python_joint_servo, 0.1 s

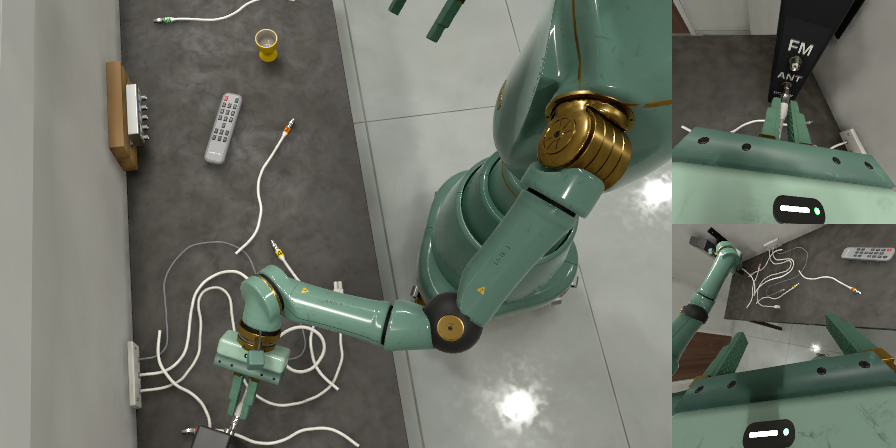R joints 86 39 -72 142 -135 71 52, 337 16 1185, 29 73 -62, 65 -63 -43, 110. L joints 36 58 -34 72 40 -103 -53, 456 690 974, 4 83 -56, 100 -4 1, 11. Torso joints 397. Camera 276 784 2188, 9 -35 -93, -96 -26 1
right.servo_j([1.495, 0.675, -1.256, 2.470, -2.352, 1.247, 0.911])
right.gripper.move(0.110)
left.servo_j([0.627, 1.008, -0.587, 1.256, 0.691, -1.797, -0.922])
left.gripper.move(0.011)
torso.move(0.397)

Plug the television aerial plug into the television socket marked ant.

right.servo_j([1.496, 0.671, -1.257, 2.467, -2.353, 1.248, 0.911])
left.servo_j([0.639, 1.011, -0.594, 1.224, 0.680, -1.758, -0.949])
left.gripper.move(0.000)
